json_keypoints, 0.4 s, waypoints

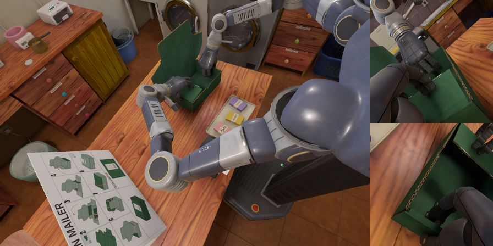R 515 -110 864, 1 -21 -98, -2 98 -21, 7, tips 16 36 124, 23 56 125, 6 59 123, -10 44 55, -22 41 51. L 508 99 910, 2 -35 -93, -1 93 -36, 65, tips 15 -7 124, 24 -87 125, 7 -86 125, -10 -41 66, -22 -39 60. Base. Camera 121 453 1550, 39 -31 -87, -75 -65 -10
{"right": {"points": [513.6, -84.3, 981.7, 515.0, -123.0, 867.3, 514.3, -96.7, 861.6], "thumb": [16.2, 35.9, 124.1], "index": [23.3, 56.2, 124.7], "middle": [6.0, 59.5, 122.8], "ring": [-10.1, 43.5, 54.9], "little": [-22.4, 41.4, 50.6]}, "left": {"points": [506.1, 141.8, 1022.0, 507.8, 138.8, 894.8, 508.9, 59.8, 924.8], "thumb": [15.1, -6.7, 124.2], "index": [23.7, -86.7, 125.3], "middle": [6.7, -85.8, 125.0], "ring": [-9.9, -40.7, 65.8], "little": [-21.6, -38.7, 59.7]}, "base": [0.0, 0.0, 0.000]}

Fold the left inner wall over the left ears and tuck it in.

{"right": {"points": [514.2, -85.9, 978.5, 514.9, -121.3, 863.4, 514.5, -101.2, 859.1], "thumb": [18.0, 47.6, 120.5], "index": [21.8, 48.1, 121.7], "middle": [6.0, 60.0, 122.8], "ring": [-10.2, 42.8, 56.0], "little": [-21.7, 41.4, 51.1]}, "left": {"points": [507.1, 113.6, 1002.1, 508.4, 146.9, 879.2, 510.1, 62.2, 885.7], "thumb": [15.2, -6.8, 124.3], "index": [23.7, -86.6, 125.3], "middle": [5.7, -87.2, 125.1], "little": [-21.3, -38.6, 59.7]}}
